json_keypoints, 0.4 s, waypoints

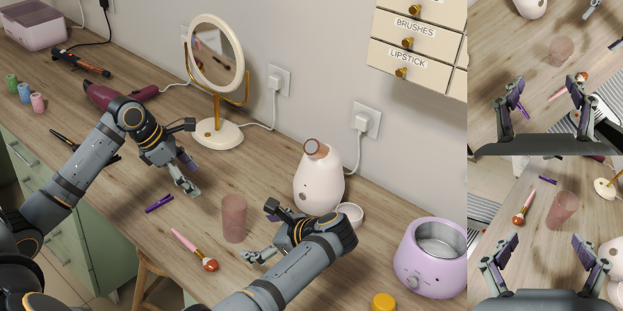R 599 -36 98, -2 80 -60, 95 20 23, 98. L 584 153 155, 44 -33 -84, -61 -79 -1, 78. Camera 40 -538 902, 55 57 -61, 71 -70 -1
{"right": {"points": [602.1, -131.8, 170.0, 542.9, -47.7, 84.5, 655.4, -24.2, 111.2]}, "left": {"points": [531.7, 192.5, 255.2, 554.4, 114.1, 154.4, 614.4, 191.8, 155.3]}}

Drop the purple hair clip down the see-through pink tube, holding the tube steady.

{"right": {"points": [592.9, -115.4, 136.4, 549.2, -4.9, 75.0, 666.1, -14.9, 87.1]}, "left": {"points": [473.8, 267.3, 224.4, 531.5, 218.9, 125.6, 547.8, 281.0, 125.6]}}
